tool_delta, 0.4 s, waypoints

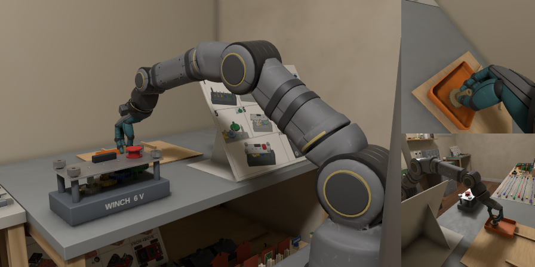R -201 241 946, 0 100 0, -70 0 72, 6, tips 13 31 104, 20 49 105, 5 49 104. Base. Camera 290, 0 20 98, 100 1 0

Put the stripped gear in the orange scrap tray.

R500501510500500500494t500504499i499498499m500498499 B500500500
